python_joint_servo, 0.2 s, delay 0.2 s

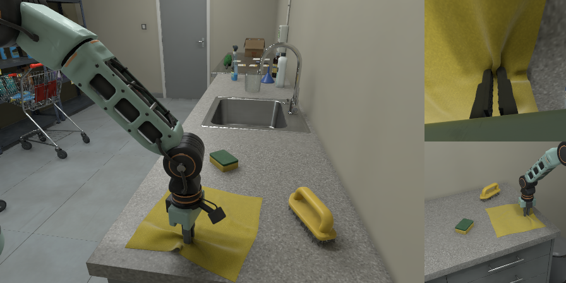R joints -10 61 -2 77 3 42 18, 677 95 -9, 0 0 -100, -20 -98 0, 7. Torso joints 255. Camera 797 -338 464, -14 89 -43, 99 15 0
arm.servo_j([-0.172, 1.066, -0.043, 1.345, 0.055, 0.729, 0.308])
arm.gripper.move(0.007)
torso.move(0.255)

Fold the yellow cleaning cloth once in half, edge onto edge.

arm.servo_j([-0.171, 1.076, -0.042, 1.342, 0.056, 0.723, 0.309])
arm.gripper.move(0.006)
